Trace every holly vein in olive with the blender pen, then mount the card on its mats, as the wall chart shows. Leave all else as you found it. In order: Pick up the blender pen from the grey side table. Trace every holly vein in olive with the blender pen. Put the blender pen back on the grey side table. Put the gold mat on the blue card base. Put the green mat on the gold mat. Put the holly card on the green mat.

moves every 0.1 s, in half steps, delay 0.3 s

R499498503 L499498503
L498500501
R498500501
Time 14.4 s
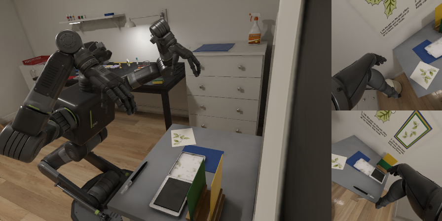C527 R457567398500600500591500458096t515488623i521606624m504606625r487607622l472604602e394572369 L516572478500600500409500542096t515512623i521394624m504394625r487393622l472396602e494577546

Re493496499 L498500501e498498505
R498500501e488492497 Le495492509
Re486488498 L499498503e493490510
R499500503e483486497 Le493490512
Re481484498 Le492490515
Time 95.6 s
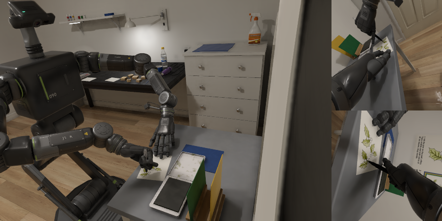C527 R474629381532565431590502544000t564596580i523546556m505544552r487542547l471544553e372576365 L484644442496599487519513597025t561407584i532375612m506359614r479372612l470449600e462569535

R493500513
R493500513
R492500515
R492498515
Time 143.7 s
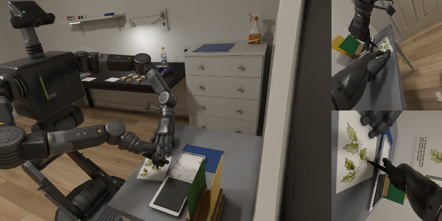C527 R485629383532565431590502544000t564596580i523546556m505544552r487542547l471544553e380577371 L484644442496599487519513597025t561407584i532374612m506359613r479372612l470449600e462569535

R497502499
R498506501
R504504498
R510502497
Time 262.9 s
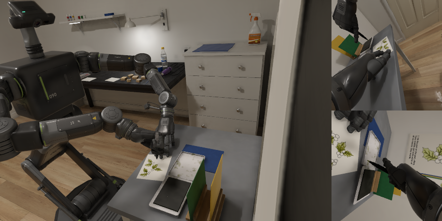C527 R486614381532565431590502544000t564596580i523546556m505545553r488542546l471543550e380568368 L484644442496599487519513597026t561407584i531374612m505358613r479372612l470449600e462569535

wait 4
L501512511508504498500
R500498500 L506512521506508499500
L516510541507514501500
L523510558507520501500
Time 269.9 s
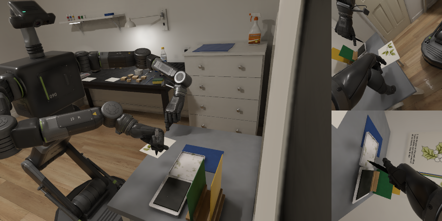C527 R486610382529567432591502541000t564596580i523546556m505545553r488542546l471543550e381566369 L496629468498600498552502586048t515495622i515408625m506457575r490460566l478461560e463562543

R488496538526522516500 L476450470502480468500t501490497i501509492e495434516
R488498538528524515500 L474450471491480469500t500494499i501510498e491438522
R487498536529524517500 L475452472481482471500t500498500i501505500
R488498533525522514500 L476456474476484479500t500501500i501505500
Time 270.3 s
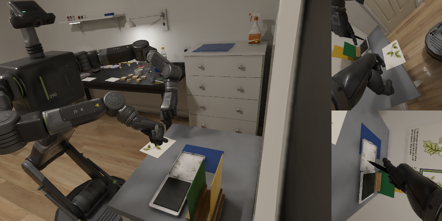C527 R484608387517578439595504531000t564596580i523546556m505545553r488542546l471543550e384564371 L494620463515599507540487591026t517480607i516423608m506457575r490460566l478461560e463552545

R491498527520518512500 L481468480477488485500t500501500
R493500521516514510500 L485474483480490488500t500498500i500502500
R493498517515512508500 L486476485483492488500t500500499
R491498518515512508500 L485472483481490489500t500497499i500503499m500500498r500500498l501500498
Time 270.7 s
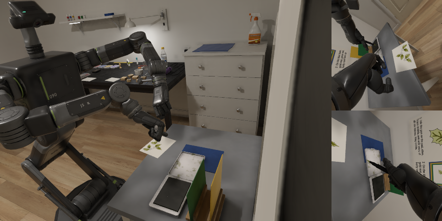C527 R481609395499588453598510518000t564596580i523546556m505545553r488542546l471543550e389564375 L490611457532595499527493596018t517477607i517432608m506457575r490460566l478461560e461541550

R489498523521518510500e513494513 L482468478474486488500t500499500i500501500m501500500r500500499l501500499
R488500530524520512500 L478466475470482490500t500498500i500502500m500500499r500500499
R488500533525522514500e508498512 L474468475469480491500t500501500i500499500m500500501r500500501l500500501e502546526
R488500533526522516500e516506519 L478470475470476493500t501499500i500499500e503578528
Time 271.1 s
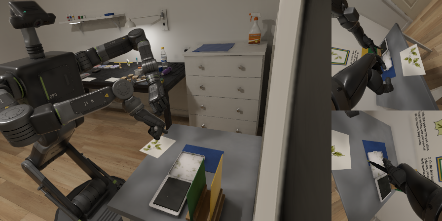C527 R480609399490593464598515510000t564596580i523546556m505545553r488542546l471543550e391564377 L488606454540591488520504598015t517475606i517434607m506457573r490460565l479461559e459538554

R488500533526522516500e514508520 L484472477470472495500
R488500533528522515500 L486470478472470494500t500499500
R485502532528522515500 L485476479472468494500
R485502532528524515500 L483478480473466496500
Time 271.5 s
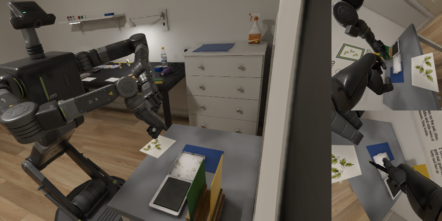C527 R477610407476596484597524498000t564596580i523546556m505545553r488542546l471543550e394563380 L484600448547585476506524597014t517474606i518433607m506457574r490460566l479461560e459544558

R487502531526524516500 L486480480474466497500
R485502532526522516500 L487484484474466497500
R485502532526522516500 L487488484475468499500
R485502532528522515500 L487490484475468499500
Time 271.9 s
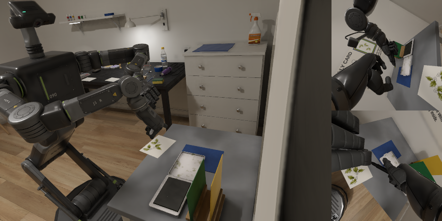C527 R474610414465593507593536488000t564596580i523546556m505545553r488542546l471543550e396565383 L481595444555579473485541590013t517473606i517433607m506457574r490460566l479461560e460558558

R485504532528522515500 L487490484475468499500
R487504527522520513500 L488494486475468499500e502540450
R492500515513512507500 L488496486475468499500e500538446
R496498506505504502500 L489498488475468499500e496540444
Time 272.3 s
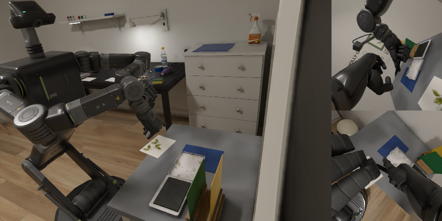C527 R472611422458586530586548482000t564596580i523546556m505545553r488542546l471543550e397568385 L480593441561574472466556575013t517473606i517433607m506457574r490460566l479461560e461568551

L489500488473468500500e494544443
R497498499 L490502489473468500500e491544442
L489506488473468500500e488542441
L490508489473468500500
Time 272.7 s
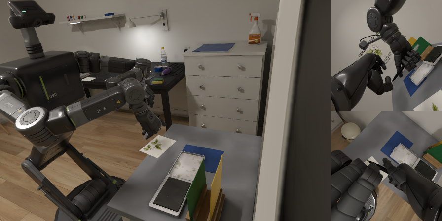C527 R470612425456581540582554481000t564596580i523546556m505545553r488542546l471543550e397571386 L478592438567569474452568555013t517473606i517433607m506457574r490460566l479461560e461576541

L490516489476470501500
L491516491480476501500
L495510494488486499500
hold
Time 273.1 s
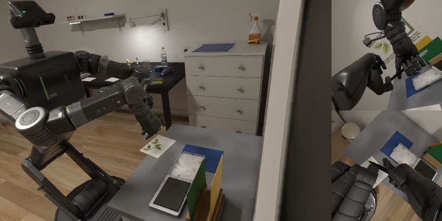C527 R470611425456581540582554481000t564596580i523546556m505545553r488542546l471543550e397571386 L477594436572565476441576529013t517473606i517433607m506457574r490460566l479461560e458584530

L498498501
hold
hold
hold
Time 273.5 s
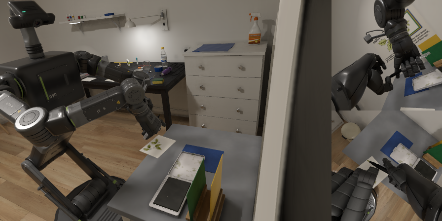C527 R470611425456581540582554481000t564596580i523546556m505545553r488542546l471543550e397571386 L476596435574563478439578518013t517473606i517433607m506457574r490460566l479461560e455589523

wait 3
R496498502 L499498503
hold
hold
R498498501
hold
hold
